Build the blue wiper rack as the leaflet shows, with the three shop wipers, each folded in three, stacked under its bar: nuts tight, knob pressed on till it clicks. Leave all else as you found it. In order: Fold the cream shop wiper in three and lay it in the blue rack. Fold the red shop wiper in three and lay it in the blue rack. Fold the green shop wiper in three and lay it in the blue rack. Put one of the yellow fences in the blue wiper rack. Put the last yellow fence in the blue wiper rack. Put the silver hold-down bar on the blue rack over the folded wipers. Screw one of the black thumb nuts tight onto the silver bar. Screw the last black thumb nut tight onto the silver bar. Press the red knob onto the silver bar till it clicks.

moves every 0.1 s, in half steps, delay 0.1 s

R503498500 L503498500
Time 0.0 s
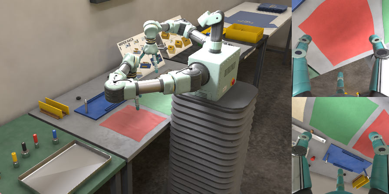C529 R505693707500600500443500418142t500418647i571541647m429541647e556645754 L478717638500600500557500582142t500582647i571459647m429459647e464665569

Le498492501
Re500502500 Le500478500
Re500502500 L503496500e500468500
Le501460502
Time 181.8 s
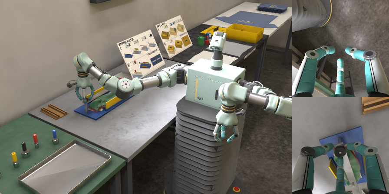C529 R410724658500600500486500599039t500472646i524514646m477513646e469696636 L586714546500600500583500444031t500523647i520488647m479488646e654669535

R501496502500380500500e509460486
R501496502501368502500i500501501
R500496500501366502500
R503498500501366502500
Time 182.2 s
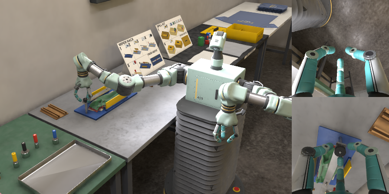C529 R410724658500600500423500564040t500472647i525514646m476514647e471689633 L586714546500600500583500444031t500523647i520488647m479488646e653669535

R503498500500366500500
R503498500500366500500
R501496502500366500500
R503496500500368500500
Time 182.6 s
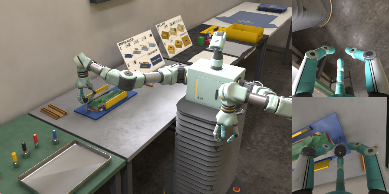C529 R410725658500600500401500484041t500472647i525515647m476514647e473681632 L586714545500600500583500444031t500523647i520488647m479488646e654669535

R503496500500368500500
R502496506503368500500t500502499
R496496515504366502500
R490498520502362503500t500505498
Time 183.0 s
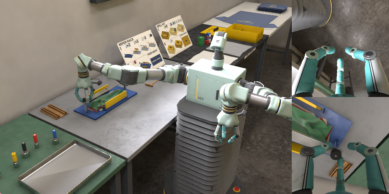C529 R411724655501600499445499416043t500469648i525515647m475515647e475673631 L587714545500600500583500444031t500523647i520488647m479488646e654669535

R489498518501362502500e505446524
R498500504500362500500t500501500
R503496498501364502500t500499501
R506496498501364502500t500498501
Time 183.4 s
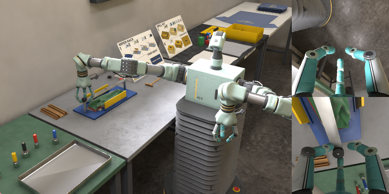C529 R409725658500600500528500404040t500473646i525515647m475515647e476663635 L585714546500600500582499443031t500523647i520488647m479488646e653669535

R504496499501364502500
R503496500500364500500
R501496502500364500500e500458537
R500496500500366500500
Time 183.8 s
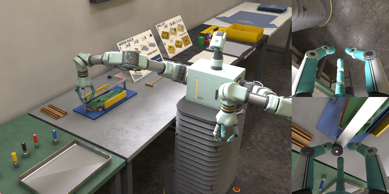C529 R410724658500600500591500459042t500470647i525515647m475515647e477655640 L586714546500600500583500444031t500523647i520488647m479488646e653669535

R501496502500366500500t500502499
R501498504501364502500i500492499m502499500
R499498506501364502500i499488500m504497500
R501498502500366500500m504497500e496474550
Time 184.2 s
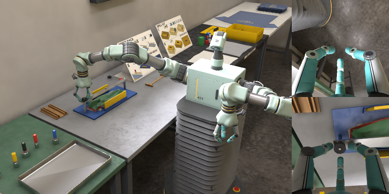C529 R410724658500600500591500542040t500471646i524515647m476514647e477648647 L586714545500600500583500444031t500523647i520488647m479488646e654669535

R501496502500398500500i496497500m504497500
R503498500498444501500t500501500i499498499m502499499
R502498499t500507498i491493496m509495496
R502498499500500500500t500515494i482487489m518490490
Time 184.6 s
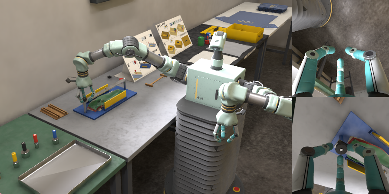C529 R410724658500600500554500584034t500472646i520514647m480511646e477643655 L586714546500600500583500444031t500523647i520488647m479488646e653669535

R502498499500534500500t500522490i473481482m526485484
R503496498500580500500i474482482m520489486
R503494498500616500500m515492490
R503494498500630500500i477482484
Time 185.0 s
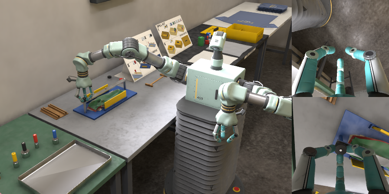C529 R410725658500600500575500566019t500479644i516513645m490504641e477644653 L586714546500600500583500444031t500523647i520488647m479488646e653669535

R504494499500632500500i478482484m514494491
R506496501500632500500t500515493i480483486m513495492e498538457
R507496503500632500500t500517492i478483485m515495491
R508496504500632500500t500518491i479483485
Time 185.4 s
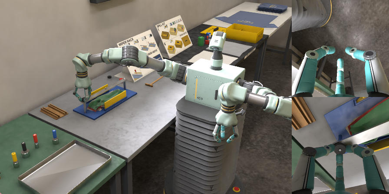C529 R409725657500600500599500489019t500477644i515512645m490503641e477650644 L585714545500600500583500444031t500523647i520488647m479488646e654669535

R509496506500632500500
R512496506499634498500i481484486m516497491
R513496508499634498500
R515496507499634498500i480485485m518495489e494550477
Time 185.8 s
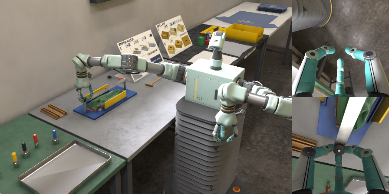C529 R408725657499600500560501420020t500476645i512511644m487502642e477658637 L585714545501600500583499444031t500523647i520488647m479488646e654669535

R515496507499634498500e493550480
R516494505499634498500e491550484
R515494504499618498500
R513494501499596498500t500516493i485480486m522495488
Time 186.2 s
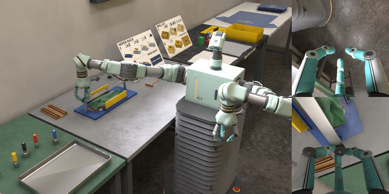C529 R408725658499600500481500402020t500479644i508515643m485502642e476666633 L585714546500600500583500444031t500523647i520488647m479488646e654669535

R511494502499580498500
R508494501499572498500
R508494501499554498500
Ri482480484m520493488
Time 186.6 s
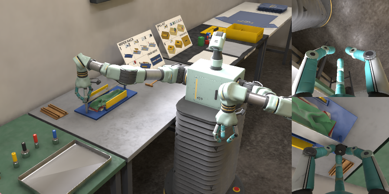C529 R409725658500600501436500423019t500479644i511515644m487503642e475673632 L586714546500600500583500444031t500523647i520488647m479488646e654669535

hold
hold
Rt500516492i479482483m517492489
hold
hold
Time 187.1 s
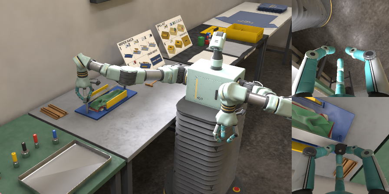C529 R409725658500600500431500428019t500478644i513514645m488503642e474674632 L586714546500600500583500444031t500523647i520488647m479488646e654669535

hold
R504496499498502501500
R503496500500504503500i478483482m516492489
hold
R503496500500520500500
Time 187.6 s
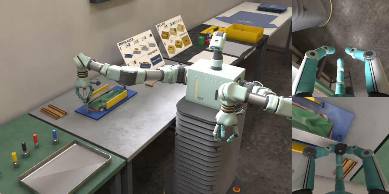C529 R409725658500600500430500428019t500478644i513514645m488503642e474674632 L586714546500600500583500444031t500523647i520488647m479488646e654669535

R503494500500540500500
R503496500500560500500
R504496499498566501500i477484483m515491490
R504496499498570501500
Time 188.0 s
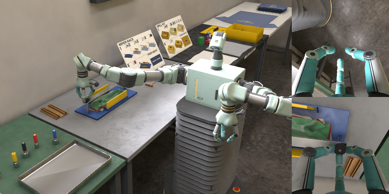C529 R409725658500600501414500448019t500478644i513513644m489503642e474677632 L586714546500600500583500444031t500523647i520488647m479488646e653669535

R503494498498570501500
R502496496500570500500e494522502
R504496495498570501500t501518492i475486482m512490491
R504496492498554501500
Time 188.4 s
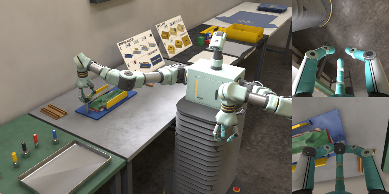C529 R409725659500600501401500488019t500477645i514512645m490503641e472682632 L586714546500600500583500444031t500523647i520488647m479488646e653669535

hold
R500496490498512501500t501519491i473488481m510489491
hold
Rt501519491m509488492
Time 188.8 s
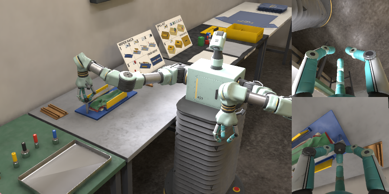C529 R410725659500600501400500506019t500476645i514512645m490503641e472683632 L586714546500600500583500444031t500523647i520488647m479488646e653669535

Rt501517492i476489484m509491493
R501496492t500508497i488495494m504495497
R501496494t500499500i501500500m500501500
R502496496t500498500i501501500m499501500
R501496494498502501500t500497500i502501500m497501500
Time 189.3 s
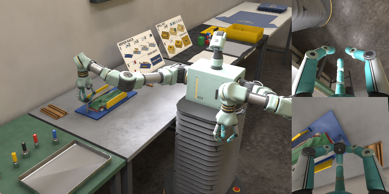C529 R410725659500600501400500506022t500475645i516513645m489504642e472683632 L586714546500600500583500444031t500523647i520488647m479488646e653669535

R502496496
Ri502501500
hold
Rm502500499
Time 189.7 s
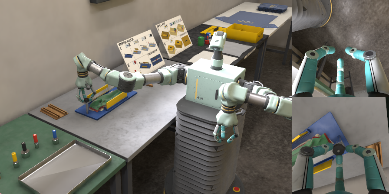C529 R410725658500600500400500506028t500472645i517514645m485505643e472683632 L586714545500600500583500444031t500523647i520488647m479488646e654669535

hold
Rt500501499m502500498
R502496503
Rm502500499
Rm502500499
Rt500502500
Rm502499500
hold
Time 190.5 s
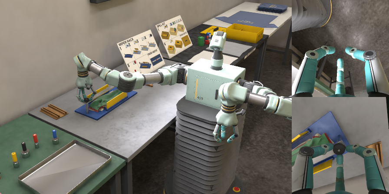C529 R410724659500600500400500507026t500472645i518514645m487506642e472683632 L586714545500600500583500444031t500523647i520488647m479488646e654669535

hold
Rm501499500
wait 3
Rm500499499
R503498500
R502498499
hold
Rm500498500
hold
hold
R503498500500470500500
R504498499500438500500
